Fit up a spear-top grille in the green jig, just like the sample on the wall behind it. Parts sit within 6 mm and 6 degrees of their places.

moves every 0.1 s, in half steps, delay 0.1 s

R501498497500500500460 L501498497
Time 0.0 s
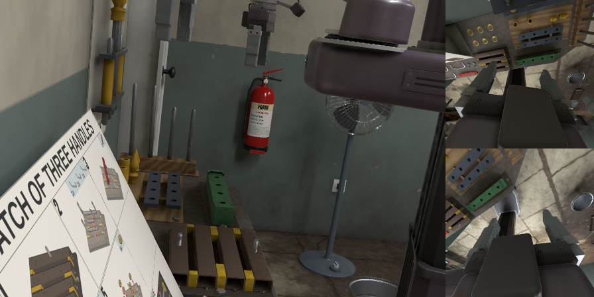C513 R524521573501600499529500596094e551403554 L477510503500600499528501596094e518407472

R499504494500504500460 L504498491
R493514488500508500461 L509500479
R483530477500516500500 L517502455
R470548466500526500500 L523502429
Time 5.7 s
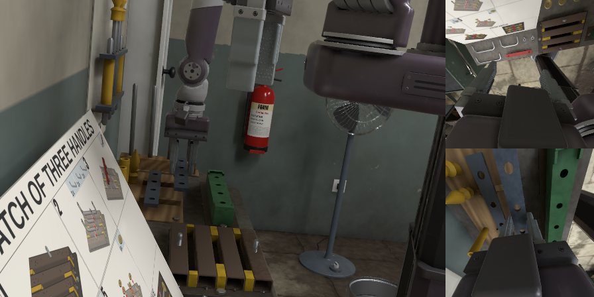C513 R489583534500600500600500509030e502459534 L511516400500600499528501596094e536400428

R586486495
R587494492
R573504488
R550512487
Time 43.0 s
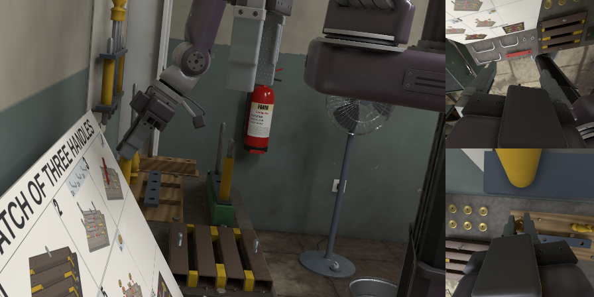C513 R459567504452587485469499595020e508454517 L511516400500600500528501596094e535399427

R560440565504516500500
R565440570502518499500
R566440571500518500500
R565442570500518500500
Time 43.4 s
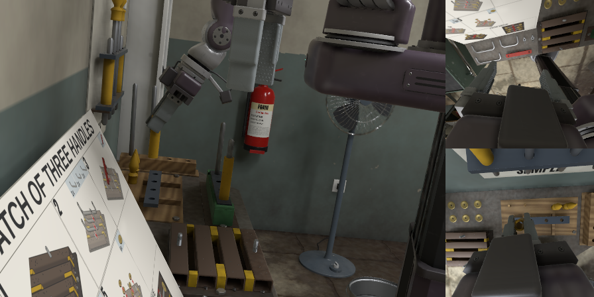C513 R472555517452587492480498598020e515439523 L511516400500600500528501596094e535399427

R566444571502518499500e534440538 Le501500502
R568448572502518499500
R570450576502518499500
R570454576502518499500
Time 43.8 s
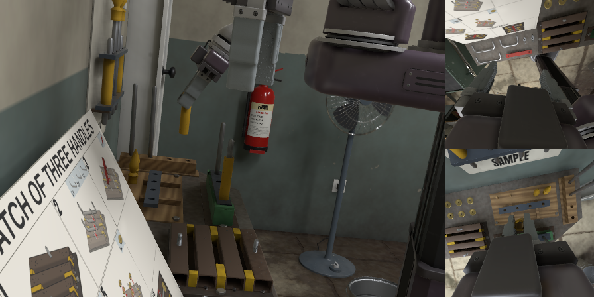C513 R486543532451587499493497600020e523426532 L511516400499600500528501596094e535399427

R570460576500518500500
R567472573498518501500
R560482565496514502500
R544488549498510501500
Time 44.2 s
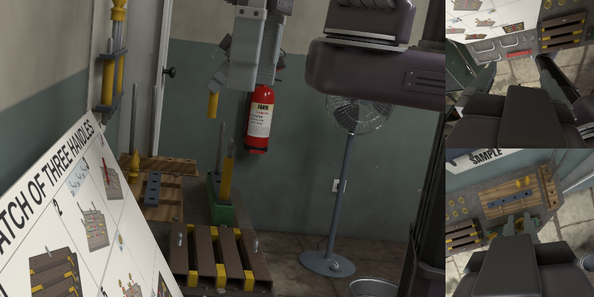C513 R500536547451587504505499600020e532417542 L511516400499600500528501596094e535399427

R530494531498508501500
R517498518
hold
R504498503
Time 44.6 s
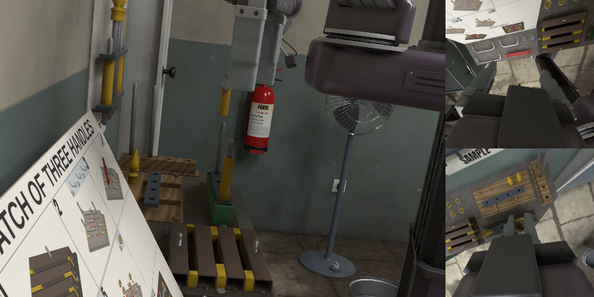C513 R505535553450587505509500600020e536416549 L511516400499600500528501596094e535399427

hold
hold
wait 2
R502506499501500497500
R504514498
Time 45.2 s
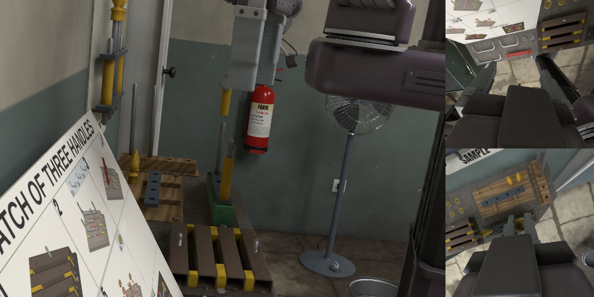C513 R505535553450587505509500600020e536416549 L511516400499600499528501596094e535399427

R504518498501500497500
R503518501
R503520501
R503522501
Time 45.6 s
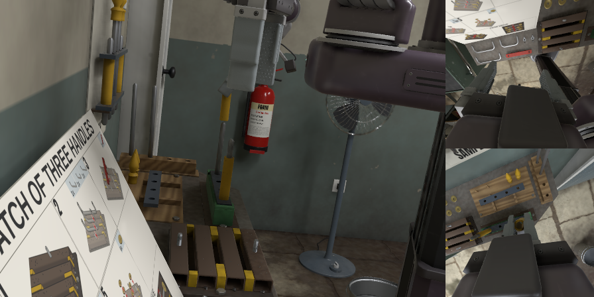C513 R506539552452588505509499600020e533419549 L511516400499600499528501596094e535399427

R503534501
R503546501
R503558501
R503564501
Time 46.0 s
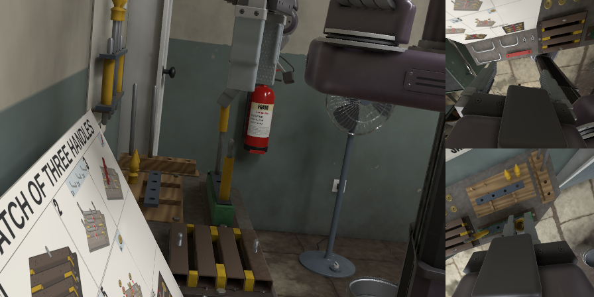C513 R506546552452588505509499600020e527427551 L511516400499600500528501596094e535399427

R505568502
R505566502
R505564502
R504558500
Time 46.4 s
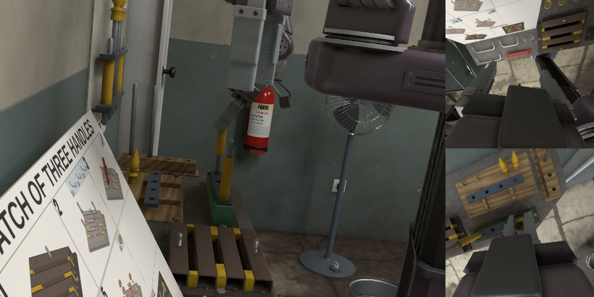C513 R506560552452588505509499600020e519443553 L511516400499600499528501596094e535399427

R504544500
R504530500
R503516501
hold
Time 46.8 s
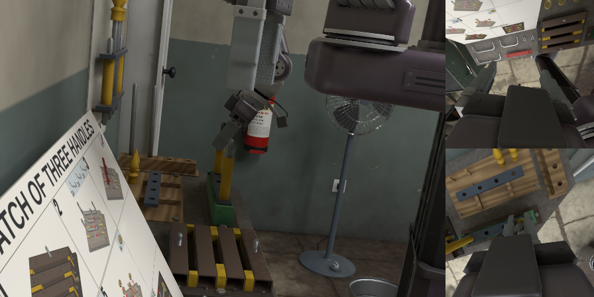C513 R506571552452588505509499600020e516454554 L511516400499600499528501596094e535399427

R503502501
hold
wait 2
R502500504500500500500
hold
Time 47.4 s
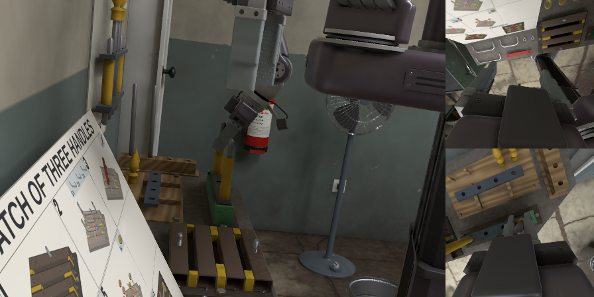C513 R506571552452587505509499600020e516455554 L511516400499600500528501596094e535399427

R499500503502500499515
hold
hold
hold
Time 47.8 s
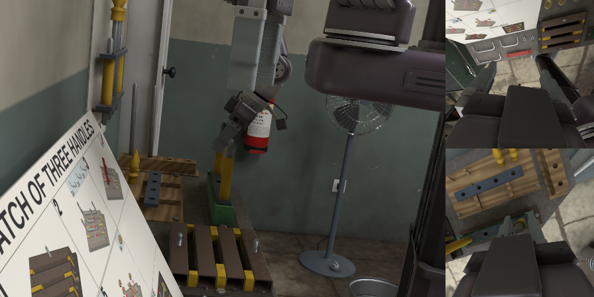C513 R506571553452587505509499600035e516455554 L511516400499600499528501596094e535399427

R503496501
R503484501
R503468501
R500442500
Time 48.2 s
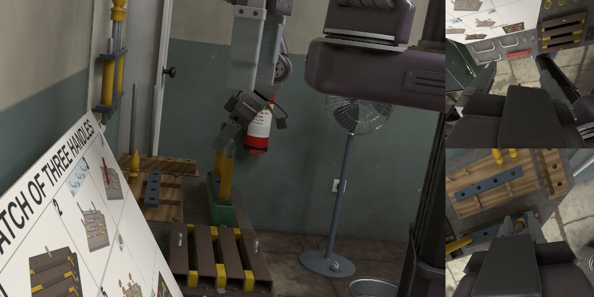C513 R506570553452587506509499600035e516453554 L511516400499600499528501596094e535399427

R500420500
R500410500500502500500
R497418499500504500500
R488446495496512497500
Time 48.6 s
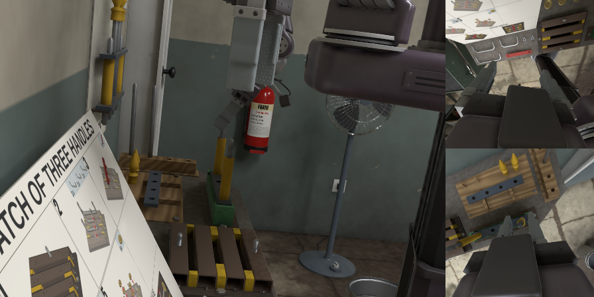C513 R505555553452587506509498600035e522437552 L511516400500600499528501596094e535399427

R476478490492520493509
R462510484483532489500
R451534476476542485500
R445546473473548483500
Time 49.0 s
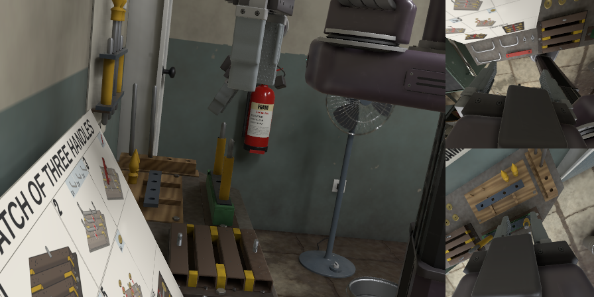C513 R501550550457590507524504597044e524429546 L511516400499600499528501596094e535399427

R444550471473552483500
R447550474474552482500
R449550473477552483500
R452550474482552483500
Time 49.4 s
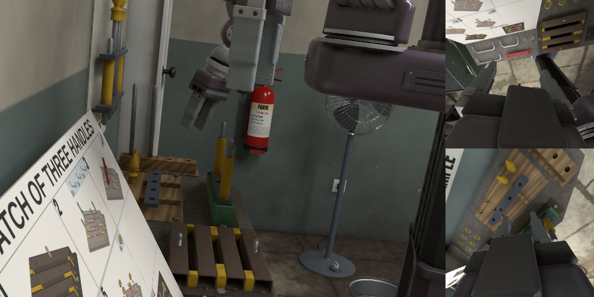C513 R488560545471596503559515579044e515437541 L511516400499600499528501596094e535399427

R455550472483552482500e454550482 Le501500502
R459552474488554482500e454554482
R463556474492554481500e463562477
R471558472495552482500e470568478
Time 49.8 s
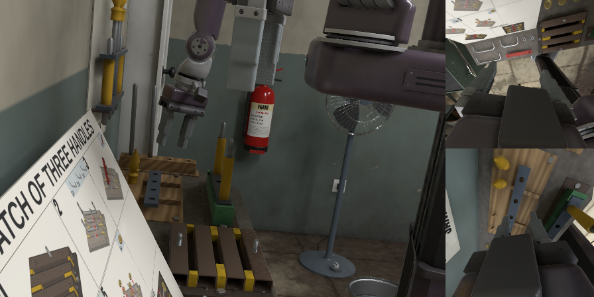C513 R478571539486599501587512549044e506448537 L511516400499600499528501596094e535399427

R479556473496550484500
R486542478496540488500
R494530485498526492500
R501516493498514496500
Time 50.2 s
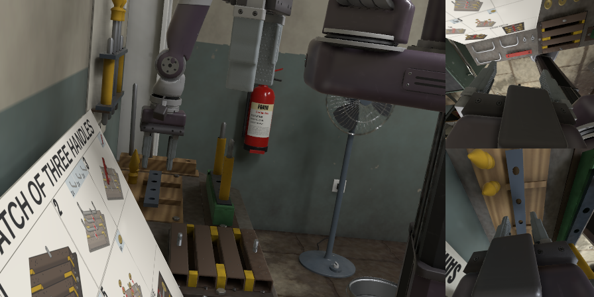C513 R473583533498600501599501516044e501462533 L511516400499600499528501596094e535399427

R504506498499506498500
R503502501
hold
hold
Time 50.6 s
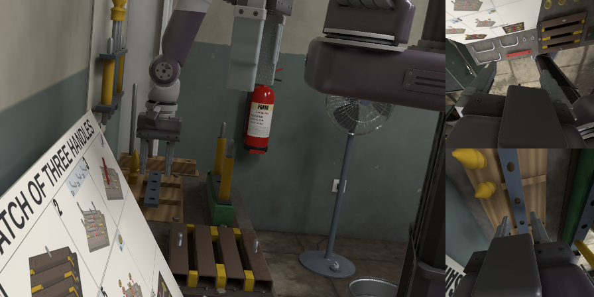C513 R473585532501600500600499509044e500465532 L511516400499600499528501596094e535399427

hold
hold
R502506504501502502500
R503514505
R502526504
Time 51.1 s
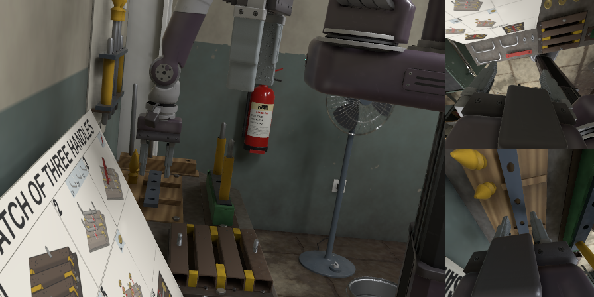C513 R472587533500600501600500508044e500466532 L511516400499600500528501596094e535399427

R502532504
R504528503
R503518501
R503510501
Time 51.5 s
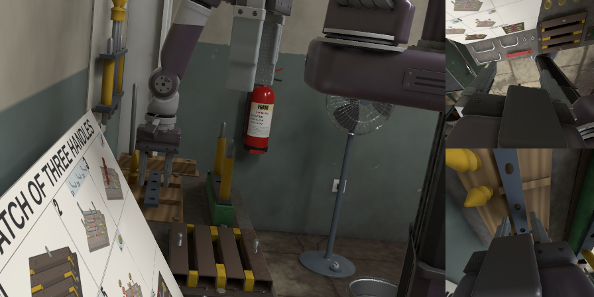C513 R472593533500600501600500508044e500471533 L511516400499600500528501596094e535399427

hold
hold
R503498501498500501460
R503498501498500501460
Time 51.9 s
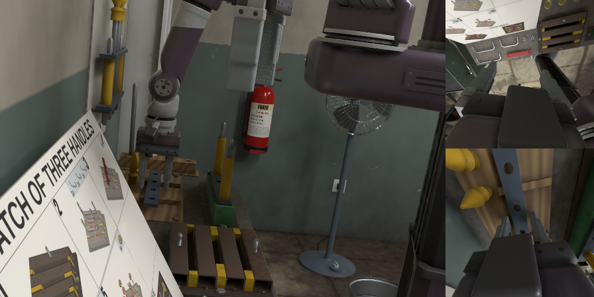C513 R472594533500600501600500508044e500473533 L511516400499600500528501596094e535399427

R501498502500500500460
hold
hold
R503488501
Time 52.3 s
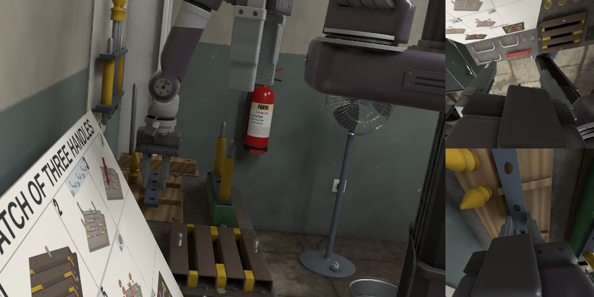C513 R472594533500600500600500508030e500473533 L511516400499600500528501596094e535399427

R503474501
R505452502
R512430501
R530418500
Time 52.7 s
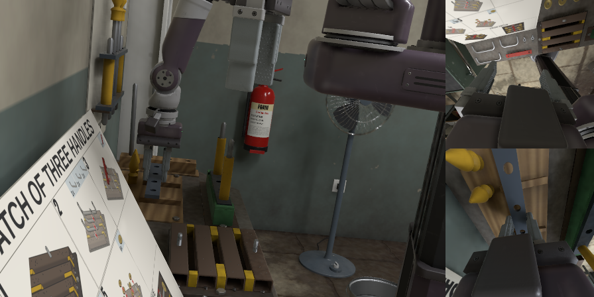C513 R473587533500600500600500508030e500468533 L511516400500600499528501596094e535399427

R547416500
R560416502
R562416501
R566416501
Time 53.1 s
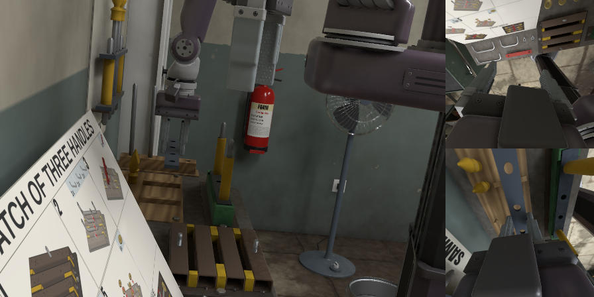C513 R483570533500600500600500508030e505449533 L511516400500600500528501596094e535399427

R570418499
R572424498
R575434496
R574456494
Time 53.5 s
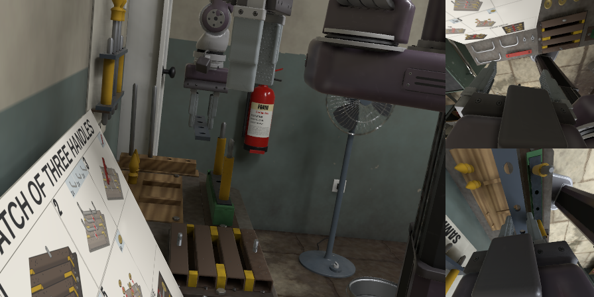C513 R497554532500600501600500508030e514431532 L511516400500600500528501596094e535399427

R569480493
R549500494
R531510495
R514510497
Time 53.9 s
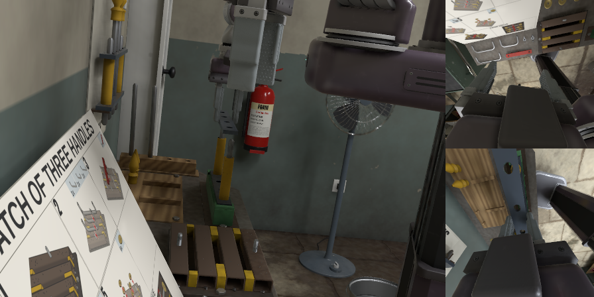C513 R509551531500600500600500508030e520425531 L511516400499600500528501596094e535399427

R506504499
hold
hold
hold
R504498503
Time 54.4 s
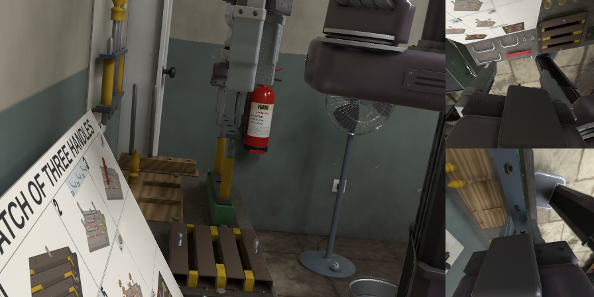C513 R510552530500600500600500508030e520426530 L511516400499600499528501596094e535399427

hold
hold
hold
R504502498
R505510497499498503500
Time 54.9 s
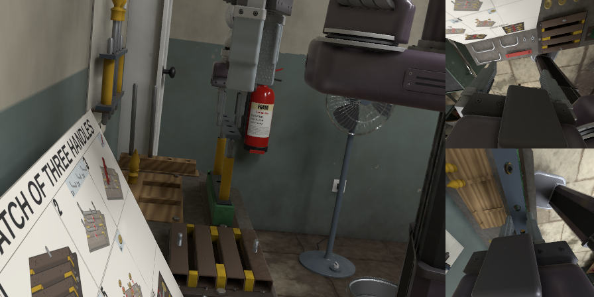C513 R510553530500600500600500508030e520427530 L511516400499600499528501596094e535399427

R506516499e506520499 Le499500498
R504520503e507524501 Le498500496
R504526503e503530501 Le498500496
R504530503500502500500e500532500 Le499498498
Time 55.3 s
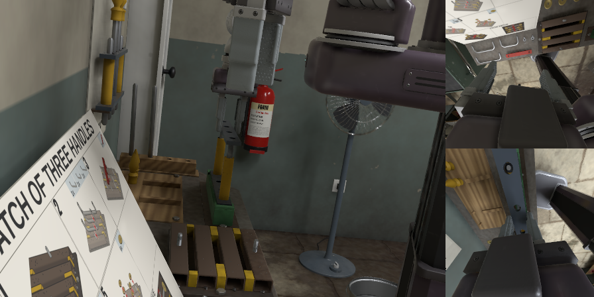C513 R510556530499600500600501509030e521430530 L511516400499600500528501596094e535399427

R501526502e500530500
R501522502e500526500 Le504504503
R503512501
R503504501
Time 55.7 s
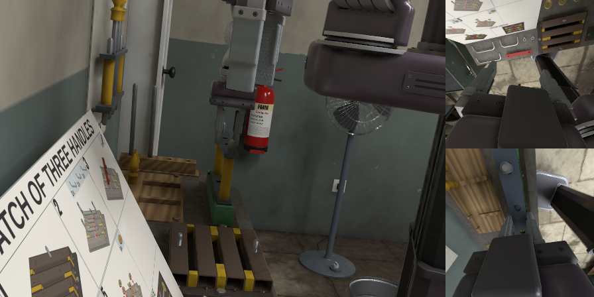C513 R510563530500600500600500508030e520438530 L511516400499600499528501596094e535399427

hold
hold
hold
hold
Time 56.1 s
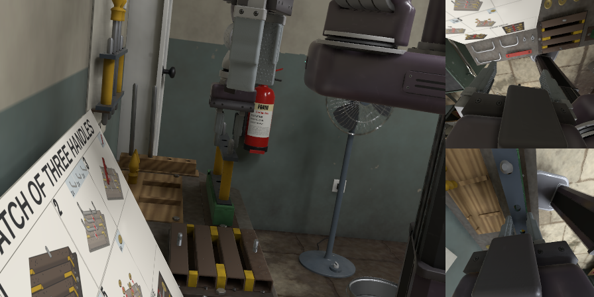C513 R510564530499600500600501508030e521438530 L511516400499600500528501596094e535399427

R503500501500500500510
hold
hold
R504500503
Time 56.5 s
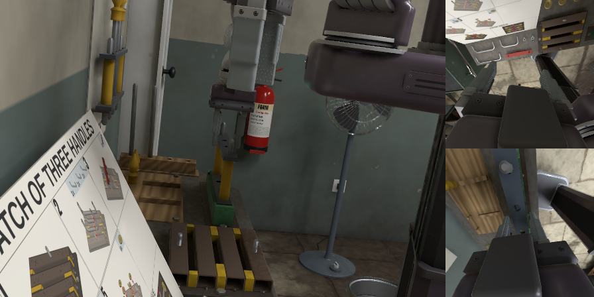C513 R510564530500600500600500508040e521438530 L511516400499600500528501596094e535399427

R504496503
R503486501
R499470503500498500500e496472500 Le499500498
R492454511500494500500e492454506 Le498500496
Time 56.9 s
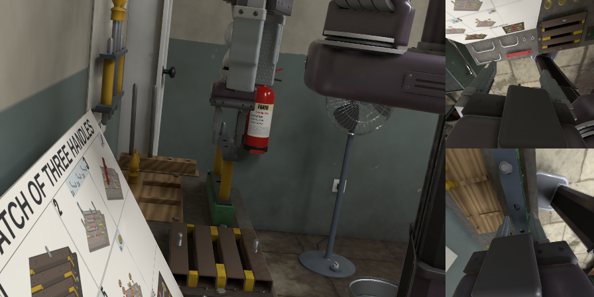C513 R510562530499600500600501508040e522437530 L511516400499600500528501596094e535399427

R481444524501488502492e492446518 Le500498500
R463448545502476504500e486452533 Le501500502
R447458562502464504500
R434462576502458504500
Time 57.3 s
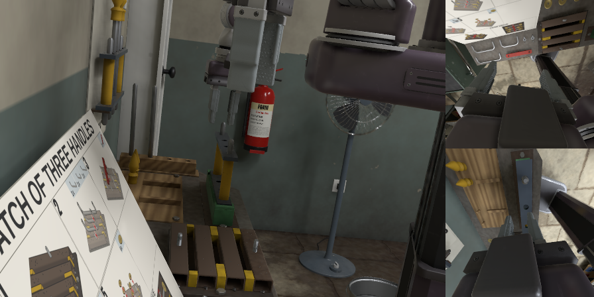C513 R504551536498600501598502521032e519427534 L511516400499600500528501596094e535399427

R430462581503456505500
R428462582506454506500
R430466581507454505500
R428470582507454505500
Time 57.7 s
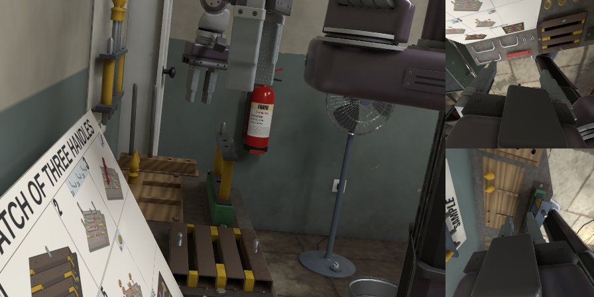C513 R490544552494600501586505551032e519423545 L511516400499600500528501596094e535399427

R427474584507454505500
R426482585512452505500
R427488584514454504500
R438498574513460502500
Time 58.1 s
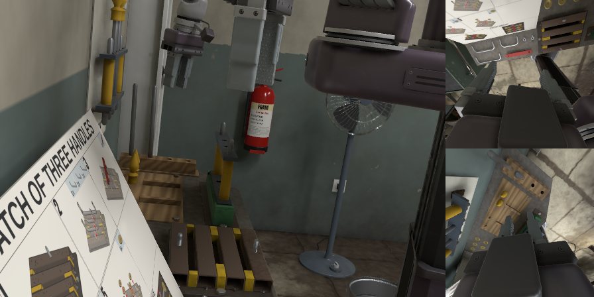C513 R474540570490599504563503577032e518425554 L511516400499600500528501596094e535399427

R446502565513466502500
R462506548510474502500
R477504528505484502500
R490502515503492501500
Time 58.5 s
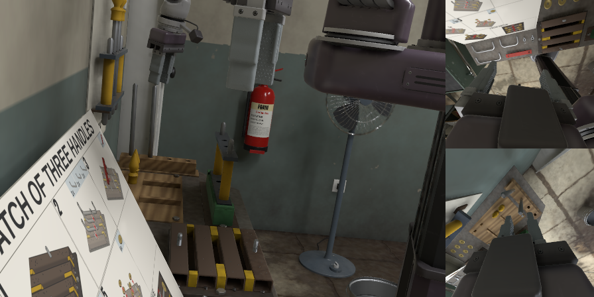C513 R464540581488599508545498589032e515432559 L511516400499600499528501596094e535399427

R495500507503496501500
hold
hold
hold
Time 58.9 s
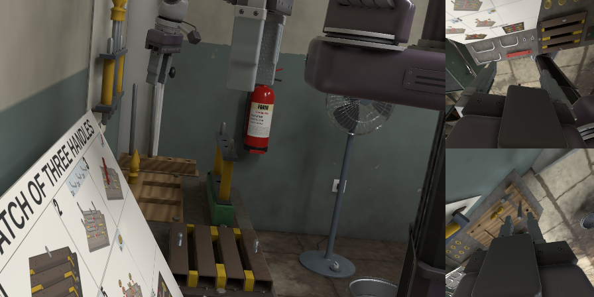C513 R463541583488599509542497591032e514434560 L511516400499600499528501596094e535399427

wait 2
R503510501499500503500
R503522501
R501536502
R499544503
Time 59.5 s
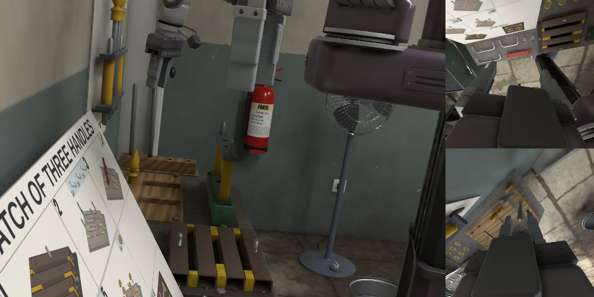C513 R463544583487599509542498591032e513435560 L511516400499600499528501596094e535399427

R499542503
R499532503
R500516500
R502506499
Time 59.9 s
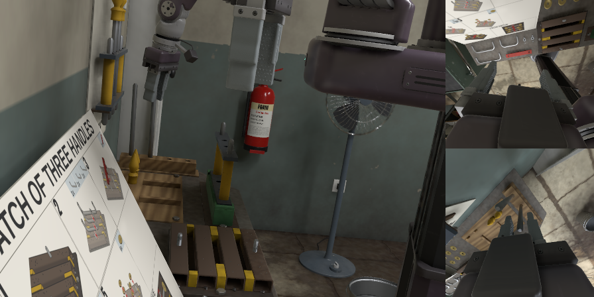C513 R462553583487599509542498591032e510442562 L511516400499600499528501596094e535399427

R503500501
hold
R503498501498500501468
R502498499
R502498499500500500500
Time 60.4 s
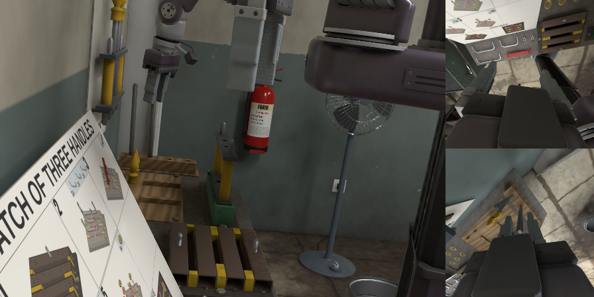C513 R462553583487599508542498591024e510442562 L511516400499600499528501596094e535399427

hold
R503496501
R503486501
R503470501
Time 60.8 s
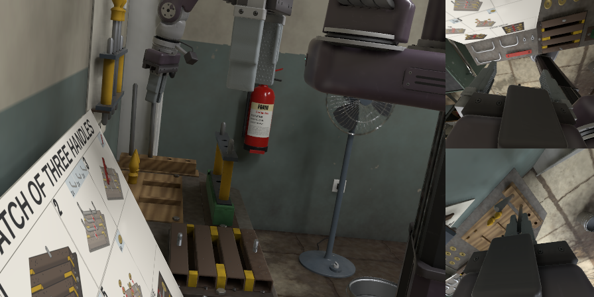C513 R462553583487599509542498591012e510442562 L511516400499600499528501596094e535399427

R503450501
R504432498
R506424494500498500500
R514428483498496501500
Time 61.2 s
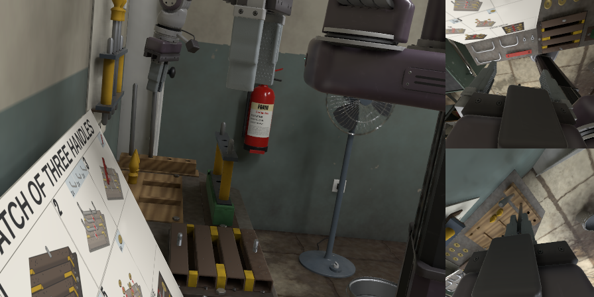C513 R462544583487599508542498591012e513436561 L511516400499600499528501596094e535399427

R530436463498492501500
R547446443498486501500
R558448430498482501500
R564448425497482499500
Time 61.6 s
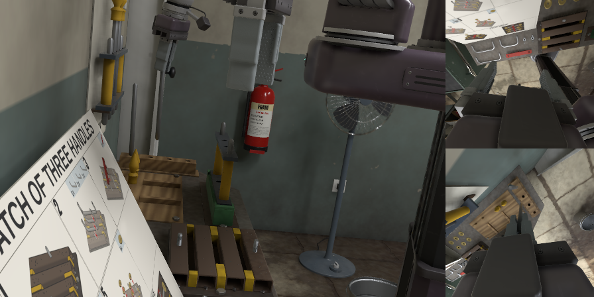C513 R469529574485599506535499594012e523419554 L511516400500600499528501596094e535399427

R563448423497482499500
R563448423499480498500
R565450422499480498500
R565454422499480498500
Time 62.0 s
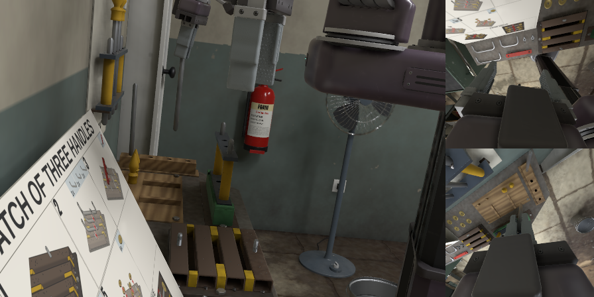C513 R480520560484599504524500597012e532410547 L511516400500600499528501596094e535399427

R567462418498480501500
R571470417498478501500
R571482417498478501500
R569494417497480499500
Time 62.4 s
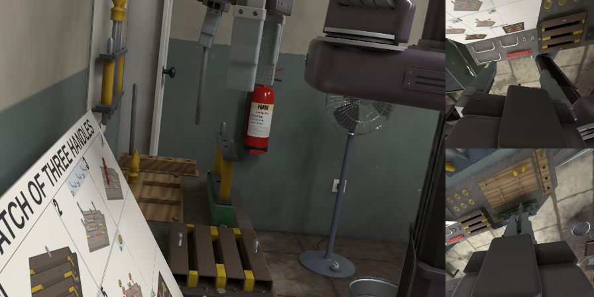C513 R494512543483599502509500600012e546401538 L511516400500600499528501596094e535399427

R563506423500482500500
R556514431500482500500e526498477
R542516450497486499500e515504485
R528514467497492499500e510508490 Le495496496
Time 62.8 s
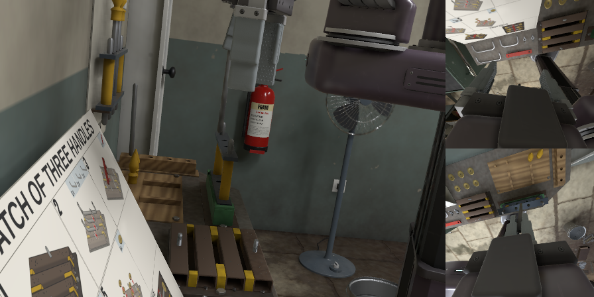C513 R507513527482598500496499600012e555399532 L511516400499600499528501596094e535399427

R514508483e504504495
R506502494500498500500e502502499
R504500498e503500501
Re503500501
